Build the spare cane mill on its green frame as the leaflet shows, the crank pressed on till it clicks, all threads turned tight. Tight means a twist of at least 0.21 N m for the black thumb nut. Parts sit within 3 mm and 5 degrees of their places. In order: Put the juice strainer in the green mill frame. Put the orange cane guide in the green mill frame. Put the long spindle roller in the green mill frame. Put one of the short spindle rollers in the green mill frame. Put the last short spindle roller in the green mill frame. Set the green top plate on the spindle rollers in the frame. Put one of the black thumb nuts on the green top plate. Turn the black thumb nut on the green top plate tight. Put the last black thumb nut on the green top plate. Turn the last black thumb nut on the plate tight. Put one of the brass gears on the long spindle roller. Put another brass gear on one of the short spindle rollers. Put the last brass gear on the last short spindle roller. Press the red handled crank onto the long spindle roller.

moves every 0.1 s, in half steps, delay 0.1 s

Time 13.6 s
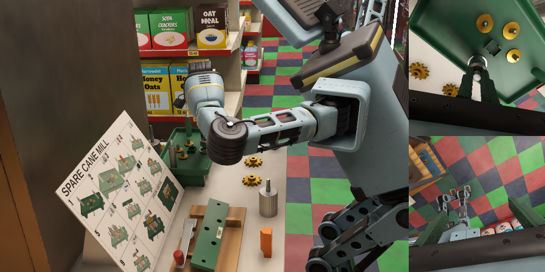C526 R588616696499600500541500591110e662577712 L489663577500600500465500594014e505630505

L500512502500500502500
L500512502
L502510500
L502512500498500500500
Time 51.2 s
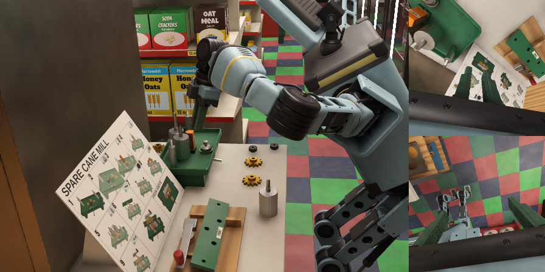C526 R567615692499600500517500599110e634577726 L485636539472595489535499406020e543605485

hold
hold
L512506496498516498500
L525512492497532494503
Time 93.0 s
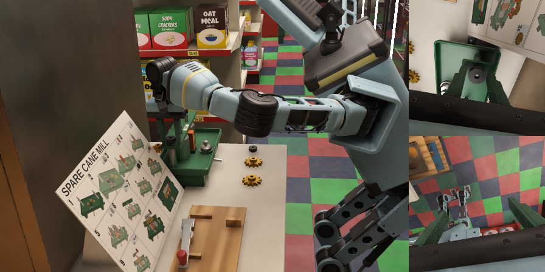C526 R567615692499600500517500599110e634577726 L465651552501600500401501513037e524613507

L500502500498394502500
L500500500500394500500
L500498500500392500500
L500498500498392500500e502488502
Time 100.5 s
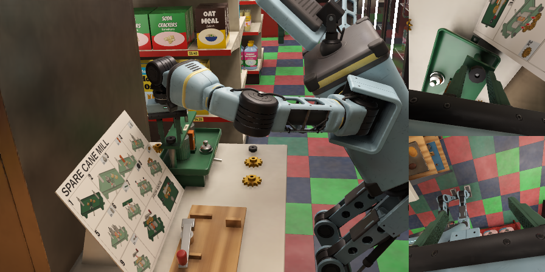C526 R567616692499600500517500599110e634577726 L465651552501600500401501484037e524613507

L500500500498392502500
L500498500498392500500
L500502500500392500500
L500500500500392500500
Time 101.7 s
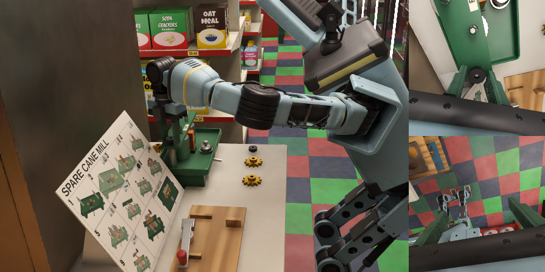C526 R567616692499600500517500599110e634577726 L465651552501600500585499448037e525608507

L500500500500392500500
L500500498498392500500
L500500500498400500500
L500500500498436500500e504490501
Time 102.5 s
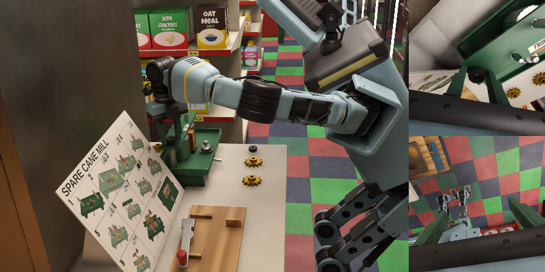C526 R567615692499600500517500599110e634577726 L465651552501600500586499552037e526606508

hold
hold
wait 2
L500500500502546500490
L500500500502590500500
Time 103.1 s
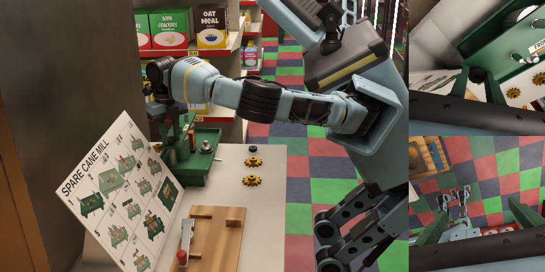C526 R567616692499600500517500599110e634577726 L465651552501600500586499552029e526606508

L500500500502606500500
L500500500502606500500
L500500500504608497500e498504500
L500500500504608497500
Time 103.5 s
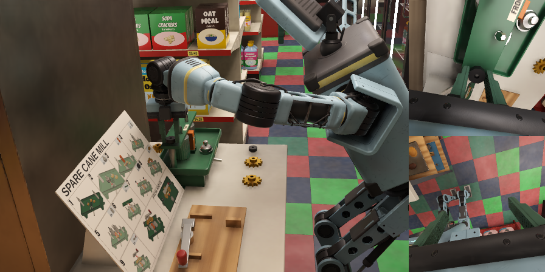C526 R567615692499600500517500599110e634577726 L465651552500600499598499482029e525608507

L500500500502608498500
L500500500502608498500
L500498500502608498500
L500498500502608498500
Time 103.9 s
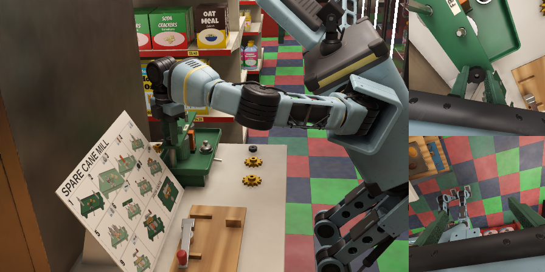C526 R567615692499600500517500599110e634577726 L465651552501600500554499416029e525610507

L500498500502608498500
L500498500502606500500e498502500
L500498500502608500500
L500498502502608498500
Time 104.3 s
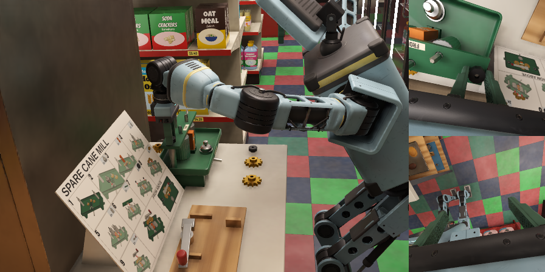C526 R567615692499600500517500599110e634577726 L465651552501600499477500403029e524611507

L500498502504608497500
L500498500504608497500
L500498500504608497500e500500500
L500498500504608497500
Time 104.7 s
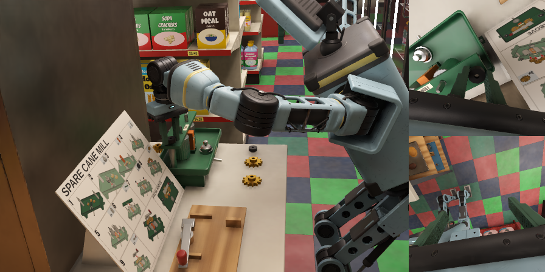C526 R567616692499600500517500599110e634577726 L465651552500600499414499449029e524613506

L500498500503608495500
L500498500501608496500
L500498500501608496500
L500498500501608496500
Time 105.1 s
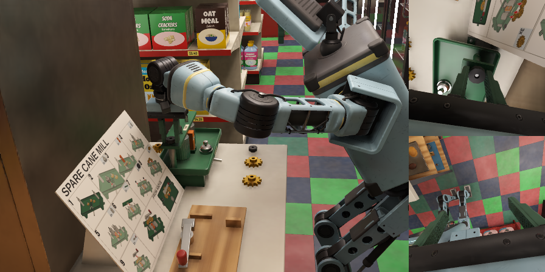C526 R567615692499600500517500599110e634577726 L465651552500600500404500527029e524614506

L500498500501608496500
L500498500500608498500e500498502
L500498500500608498500
L500498500500610498500
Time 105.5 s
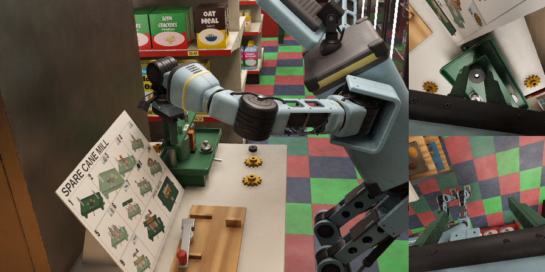C526 R567615692499600500517500599110e634577726 L465651552500600500462500592029e524615506

L500498500500610498500
L500498502500602498510
L500498502500562498508
L500500500500522498500
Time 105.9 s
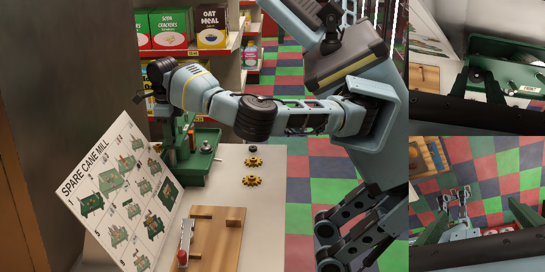C526 R567615692499600500517500599110e634577726 L465651552500600500530500595036e523616506

hold
L502500500500492500500
L502500500500454500500
L500500500500416500500e502490500
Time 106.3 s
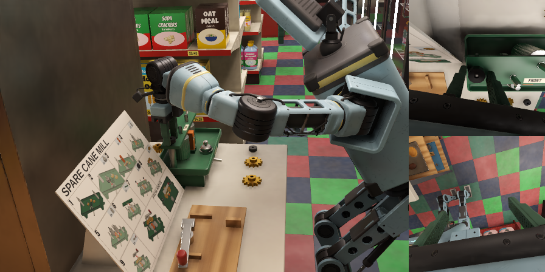C526 R567616692499600500517500599110e634577726 L465651552501600500537500593037e523616507

L500500500498396500500
L500500500498392500500
L500500500500392500500
L500500500500392500500
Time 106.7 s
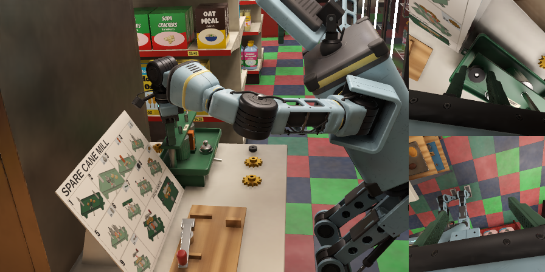C526 R567616692499600500517500599110e634577726 L465651552501600500468501595037e523615507

L500500500498392500500
L500500500498392500500e500492502
L500500500498392500500
L500500500498392500500
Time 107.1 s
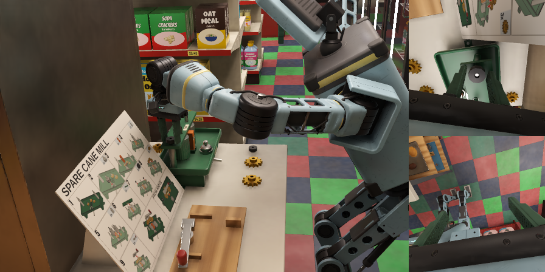C526 R567616692499600500517500599110e634577726 L465651552501600500410501543037e524614507

L500500500498392500500
L500500500500392502500e504488497
L500500500500392502500
L500500500498392500500
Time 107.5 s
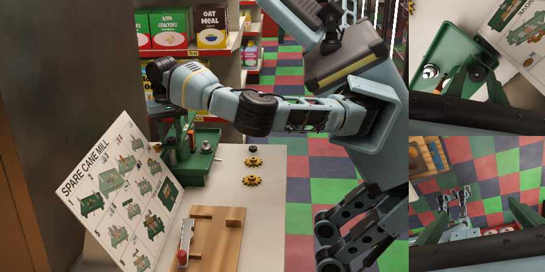C526 R567615692499600500517500599110e634577726 L465651552501600500407501463037e524613507

L500500500498392500500
L500500500498392500500
L500500500500392500500
L500500500500392500500e504490499
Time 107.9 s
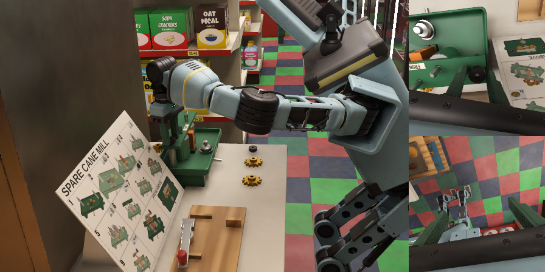C526 R567616692499600500517500599110e634577726 L465651552501600500462500408037e524612507

L500500500498392500500
L500498500498392500500
L500500500498392500500
L500500500498392500500
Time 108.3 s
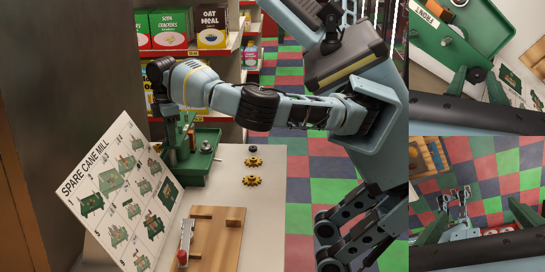C526 R567616692499600500517500599110e634577726 L465651552501600500540500408037e525610507

L500500500498392500500e504488501
L500500500498392500500
L500500500500392500500
L500500500500394500500
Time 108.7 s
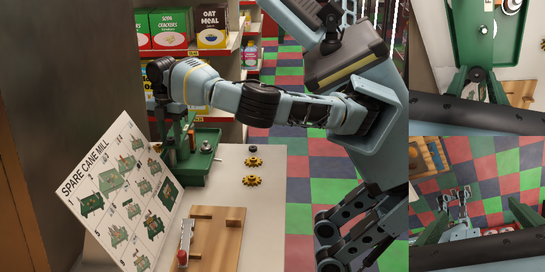C526 R567615692499600500517500599110e634577726 L465651552501600500594499467037e525608507

L500500498498394500500
L500500500498400500500e505484503
L500500500498436500500
hold
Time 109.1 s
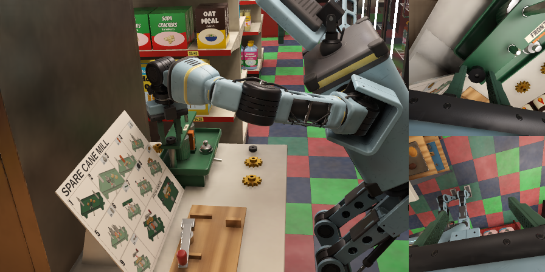C526 R567616692499600500517500599110e634577726 L465651552501600500591499543037e526606507

hold
L500500500502500500486
hold
L500500500500500500500
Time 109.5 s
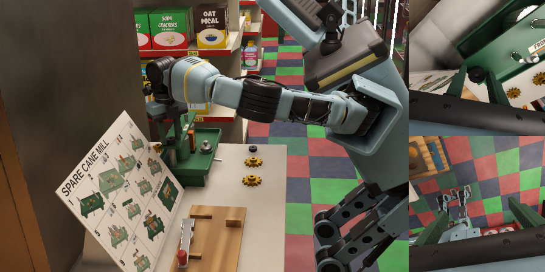C526 R567616692499600500517500599110e634577726 L465651552501600500586499552036e526605508

hold
hold
hold
L500500500500546500490
L500500500500590500500
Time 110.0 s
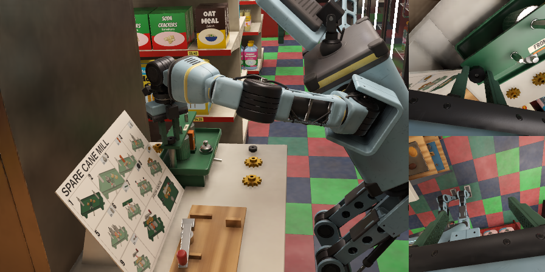C526 R567615692499600500517500599110e634577726 L465651552501600500587499549029e526605508

L500500500502606500500
L500500500502608500500
L500500500502608500500
L500500500502608500500
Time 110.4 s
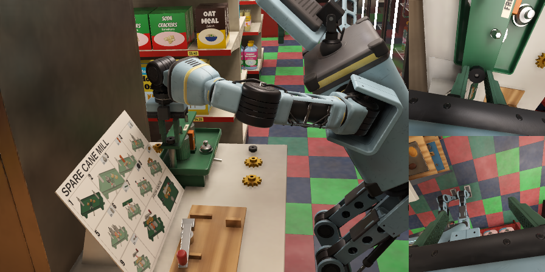C526 R567615692499600500517500599110e634577726 L465651552501600499596499472029e525608507

L500500500502608498500
L500500500502608498500e498506500
L500500500502608498500
L500500500502610498500
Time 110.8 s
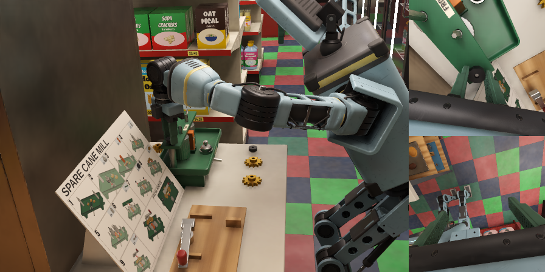C526 R567615692499600500517500599110e634577726 L465651552500600499546499411029e525610507

L500500500502608498500
L500500500502608498500e500502500
L500500500502608498500
L500500502504608497500
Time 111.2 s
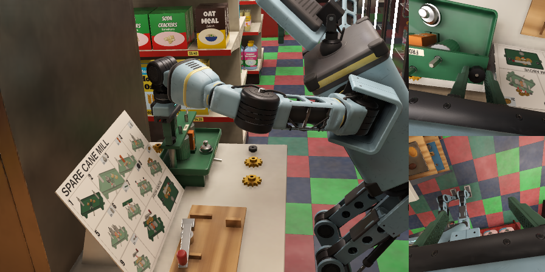C526 R567615692499600500517500599110e634577726 L465651552500600499467499405029e524611507

L500500502504608497500
L500498502504608497500
L500498500503606495500
L500498502503608495500
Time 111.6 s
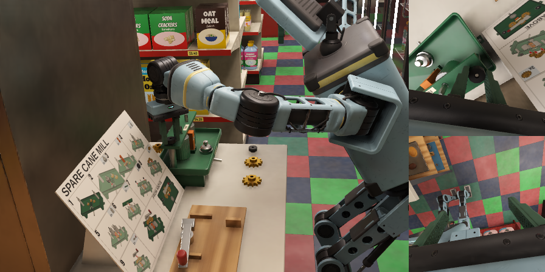C526 R567616692499600500517500599110e634577726 L465651552500600499409499458029e524613506

L500498502501608496500e499500504
L500498502501608496500
L500498502501608496500
L500498502501608496500
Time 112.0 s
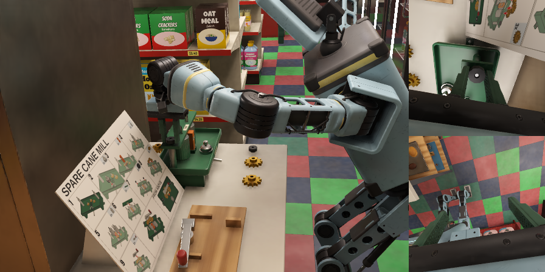C526 R567615692499600500517500599110e634577726 L465651552500600500407500537029e524614506

L500498502501608496500
L500498502501606496500
L500498502500608498500e499498504
L500498502500608498500
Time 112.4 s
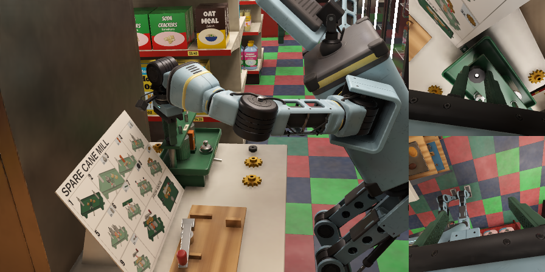C526 R567615692499600500517500599110e634577726 L465651552500600500462500593029e523616506

L500498502500606498500
L500498502500602498510
L500498502500566498508
hold
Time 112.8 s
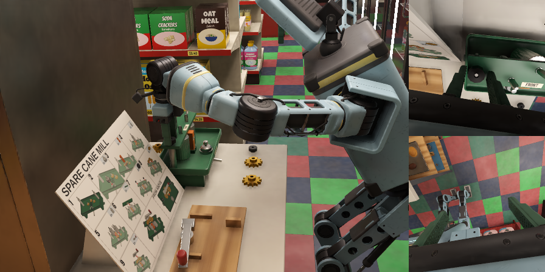C526 R567615692499600500517500599110e634577726 L465651553501600500535500594039e523616507

hold
L502500498500492500500
L502500498500458500500
L500500500500422500500
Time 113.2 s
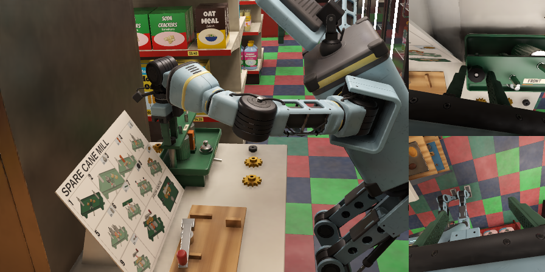C526 R567616692499600500517500599110e634577726 L465651552501600500533500594037e523616507

L500500500498404500500e500490502
L500500500498400500500
L500500500500400500500
L500502500500398500500
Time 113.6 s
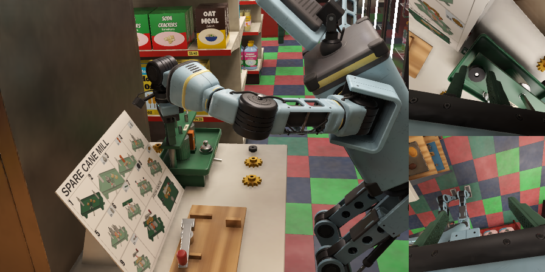C526 R567616692499600500517500599110e634577726 L465651552501600500455500589037e523615507

L500500500498400500500
L500500500498400500500e504488499
L500500500498398500500
L500498500498406502500
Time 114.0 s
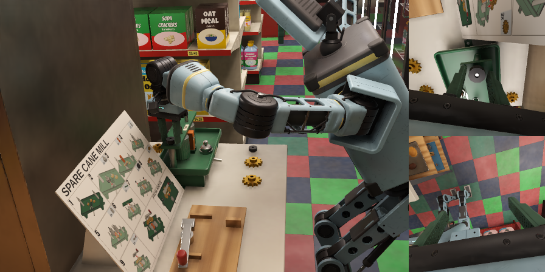C526 R567616692499600500517500599110e634577726 L465651552501600500410501543037e524614507

L500500500500442500500
hold
L500500500500498500500
L500500502500500500463
